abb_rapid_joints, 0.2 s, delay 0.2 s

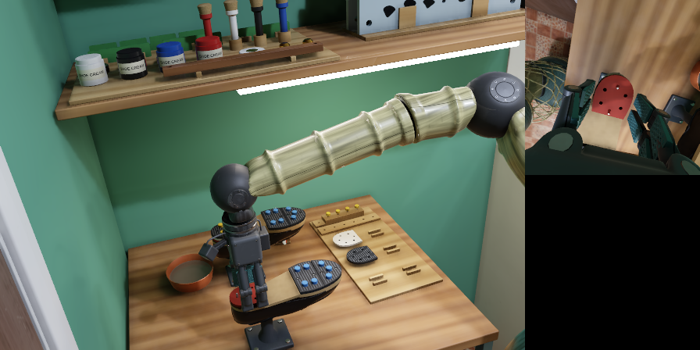R joints 129 -6 77 88 -50 -77 -3, 541 339 147, 0 -1 -100, 100 -2 0, 66. Torso joints 401. Base. Camera -200 464 792, 86 -20 -46, -28 -96 -10
MoveAbsJ [128.7,-6.3,77.1,88.3,-49.7,-77.4,-3.4], vmax, fine, tool0;
g_MoveTo 66.1;
Set_torso [401.1];
Set_base [0.0,0.0,0.0];

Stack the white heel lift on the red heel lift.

MoveAbsJ [129.6,-5.5,77.5,88.2,-48.9,-78.4,-4.0], vmax, fine, tool0;
Set_base [0.2,0.0,0.0];
